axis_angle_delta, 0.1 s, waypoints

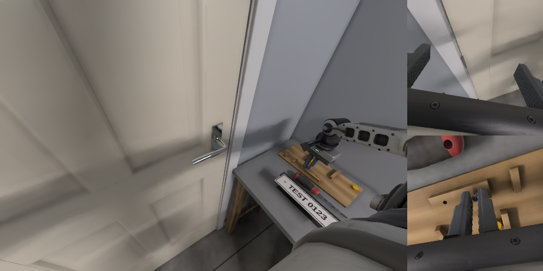R 281 -620 839, 0 0 -100, 100 -1 0, 9. L 222 445 1326, 83 -15 -54, -34 -90 -28, 110. Base. Head -26 41. Camera 116 -37 1365, 68 -33 -66, -44 -90 0

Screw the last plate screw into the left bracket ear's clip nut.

right position: 0.1 0.0 0.0; gripper: 0.0
left position: 0.0 0.0 0.0
base: 0.0 0.0 0.0
head: 0.1 0.0
